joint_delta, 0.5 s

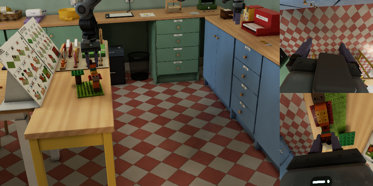R joints -47 66 -96 74 54 -9 -25, -298 -535 876, 3 -4 -100, -94 -34 -1, 31. L joints 12 -2 -10 88 2 -100 8, 494 170 945, 0 0 -100, 0 -100 0, 94. Torso joints 607. Base. Camera 155 -2036 1389, -13 91 -40, 99 13 -4

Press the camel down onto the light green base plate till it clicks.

R499502501502498499501490 L500500500500500499500500 B500500500
